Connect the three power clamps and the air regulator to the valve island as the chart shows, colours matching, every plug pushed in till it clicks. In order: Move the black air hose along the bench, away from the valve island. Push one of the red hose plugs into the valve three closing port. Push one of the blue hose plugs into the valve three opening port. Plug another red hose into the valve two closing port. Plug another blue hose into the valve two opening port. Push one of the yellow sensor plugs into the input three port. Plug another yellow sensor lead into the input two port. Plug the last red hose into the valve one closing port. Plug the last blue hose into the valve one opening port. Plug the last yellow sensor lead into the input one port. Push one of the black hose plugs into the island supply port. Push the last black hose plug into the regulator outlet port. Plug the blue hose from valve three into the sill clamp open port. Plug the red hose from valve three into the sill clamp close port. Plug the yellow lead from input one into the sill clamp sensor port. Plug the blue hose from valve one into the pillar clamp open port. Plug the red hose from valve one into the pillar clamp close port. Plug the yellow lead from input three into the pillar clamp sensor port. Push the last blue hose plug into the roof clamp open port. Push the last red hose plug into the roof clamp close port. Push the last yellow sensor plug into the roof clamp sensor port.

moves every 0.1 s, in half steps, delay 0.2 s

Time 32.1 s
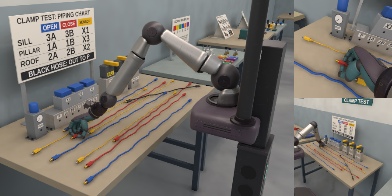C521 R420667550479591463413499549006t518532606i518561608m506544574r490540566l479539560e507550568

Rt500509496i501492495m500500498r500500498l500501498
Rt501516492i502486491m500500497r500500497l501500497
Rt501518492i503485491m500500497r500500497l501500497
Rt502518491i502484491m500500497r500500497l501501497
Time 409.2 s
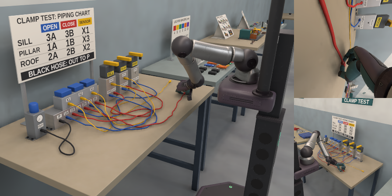C521 R561665697531567567410499543006t517531606i518561608m506544574r490540566l479539560e541569596

Rt503519490i504482489l501500497
Rm500500497r500500497
Ri503483490m500500497r500500497l501501498
Rm500500497l500500498
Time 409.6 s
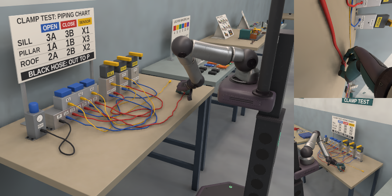C521 R562665697531567567410499543003t518534605i519559606m506544572r490540563l479539557e541569596

Rt503517490i504482490m500500497r500500497l500500498
Rm500500497r500500497l500500498
hold
R504500500i504483490m500500497r500501498l500501498e500508488
R504490500t503516491m500500497l500501498e504500491
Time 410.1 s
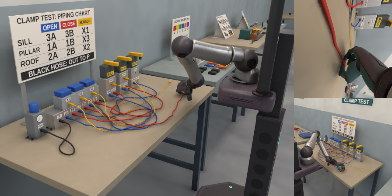C521 R562665697531567567410499543003t517534606i518560607m506544567r490540559l479540554e541569596

R503472501503498498500i503484491e508484486
R497448504505496497500m500501498r499501499l500501499e516460487
R484438511508488498500t500512493i502488494r499501499l500501499
R463438520508476498500t499507496i500493496r500501498l500501499
